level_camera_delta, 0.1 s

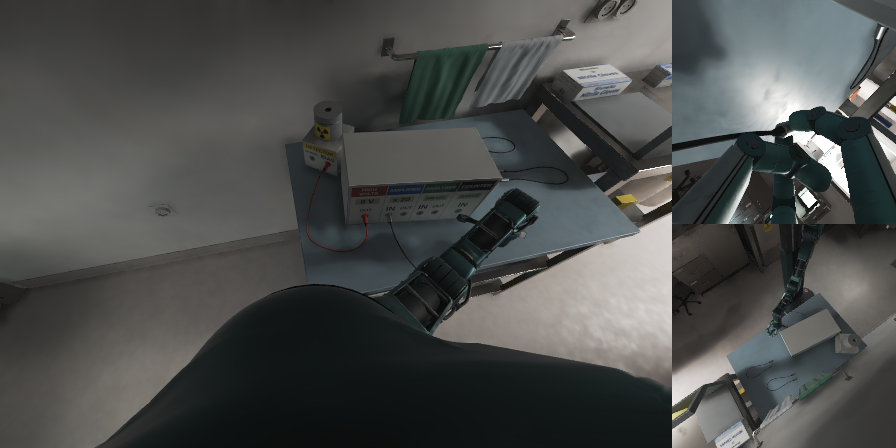R 505 653 375, 67 65 37, 57 -76 32, 21, tips 0 29 107, 12 7 149, -12 7 149. Base. Camera 693, 0 86 51, 100 0 0

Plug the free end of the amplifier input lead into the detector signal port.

R500497500500500500485i484490489m516490489 B500500500
